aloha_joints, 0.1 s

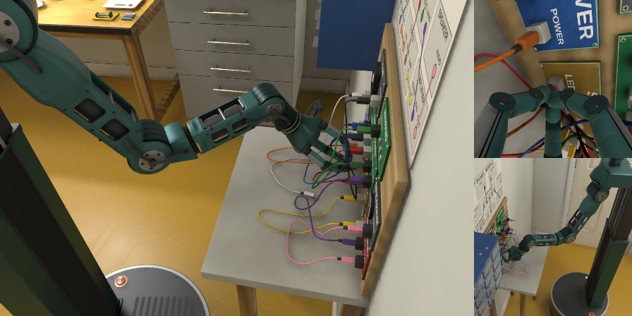R joints -22 20 84 0 -66 70, 642 130 80, 82 -33 -48, 10 -74 67, 0, tips 0 -11 153, 0 0 147, -12 7 153. Torso joints 703. Camera 447 -539 746, -6 72 -69, 100 3 -6
[-0.381, 0.347, 1.460, -0.002, -1.158, 1.226, 0.00, 0.000, -0.011, 0.153, 0.000, 0.000, 0.147, -0.012, 0.007, 0.153, 0.703]

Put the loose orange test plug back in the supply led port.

[-0.372, 0.359, 1.439, 0.004, -1.145, 1.215, 0.00, 0.000, 0.004, 0.145, -0.007, -0.004, 0.142, 0.007, -0.005, 0.141, 0.703]
